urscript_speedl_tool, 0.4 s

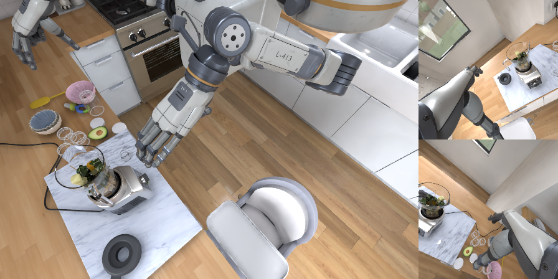R -415 376 486, 0 100 0, -77 0 -64, 96, tips 15 -12 123, 23 106 124, 6 106 125, -10 40 66, -21 39 60. L -62 377 236, 0 100 0, 77 0 64, 96, tips 15 36 106, 21 -129 107, 4 -130 108, -13 -131 104, -30 -123 86. Camera 1825, 1 86 51, 100 -1 0

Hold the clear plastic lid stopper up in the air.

speedl(in_tool([0.001, 0.000, 0.097, 0.00, 0.00, 0.00]), a=5) # right
rq_move(0) # right
set_thumb([0.000, 0.000, 0.000]) # right
set_index([0.000, 0.000, 0.000]) # right
set_middle([0.000, 0.000, 0.000]) # right
set_ring([0.000, 0.000, 0.000]) # right
set_little([0.000, 0.000, 0.000]) # right
speedl(in_tool([0.000, 0.000, 0.098, 0.00, 0.00, 0.00]), a=5) # left
rq_move(0) # left
set_thumb([0.000, 0.000, 0.000]) # left
set_index([0.000, 0.000, 0.000]) # left
set_middle([0.000, 0.000, 0.000]) # left
set_ring([0.000, 0.000, 0.000]) # left
set_little([0.000, 0.000, 0.000]) # left
